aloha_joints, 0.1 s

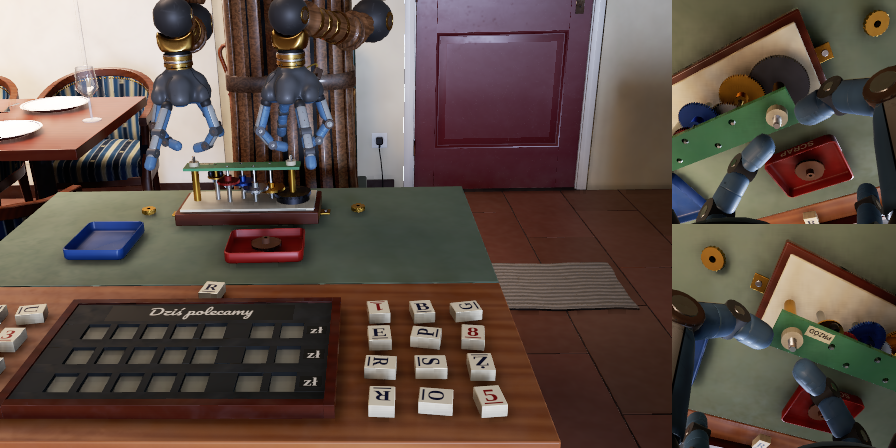R joints -3 -7 -1 112 0 -104 -62, 477 -209 907, 0 0 -100, 40 92 0, 31, tips 0 -25 162, 135 0 166, 0 25 162, -136 0 166. L joints -20 1 -8 103 0 -104 -46, 490 26 906, 0 0 -100, -27 96 0, 31, tips 0 25 162, 132 0 168, 0 -25 162, -131 0 169. Torso joints 601. Base. Camera 2003 87 1337, -93 1 -37, 3 100 -3
[-0.353, 0.019, -0.133, 1.792, 0.002, -1.810, -0.810, 0.16, 0.000, 0.025, 0.162, 0.132, 0.000, 0.168, 0.000, -0.025, 0.162, -0.131, 0.000, 0.169, -0.057, -0.130, -0.022, 1.949, -0.001, -1.813, -1.077, 0.16, 0.000, -0.025, 0.162, 0.135, 0.000, 0.166, 0.000, 0.025, 0.162, -0.136, 0.000, 0.166, 0.601, 0.000, 0.000, 0.000]

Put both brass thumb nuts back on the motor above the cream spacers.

[-0.324, -0.042, -0.108, 1.883, -0.005, -1.845, -0.866, 0.16, 0.000, 0.025, 0.162, 0.144, 0.000, 0.159, 0.000, -0.026, 0.162, -0.144, 0.000, 0.159, -0.030, -0.173, 0.019, 2.017, 0.005, -1.842, -1.143, 0.16, 0.000, -0.026, 0.163, 0.145, 0.000, 0.158, 0.000, 0.026, 0.163, -0.145, 0.000, 0.159, 0.601, 0.000, 0.000, 0.000]
